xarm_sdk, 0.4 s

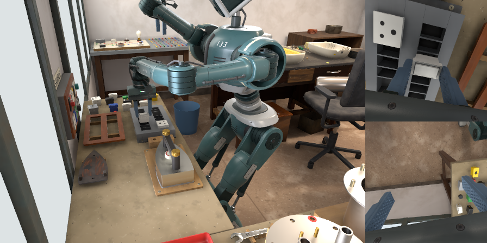R 164 -571 336, 0 0 -100, 0 100 0, 110. L 421 -43 83, -1 0 -100, 99 -11 -1, 44. Base. Camera 649 979 560, -33 -83 -45, -93 37 0
right.set_servo_cartesian([163.6, -571.1, 335.6, -180.0, 0.0, -180.0])
right.set_gripper_position(850)
left.set_servo_cartesian([421.0, -43.1, 82.9, -179.7, -0.2, 83.7])
left.set_gripper_position(338)
base.move(0.0, 0.0, 0.0)

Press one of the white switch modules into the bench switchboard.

left.set_servo_cartesian([421.0, -42.9, 59.9, -179.8, -0.1, 83.5])
left.set_gripper_position(276)
base.move(0.1, -0.1, 0.0)
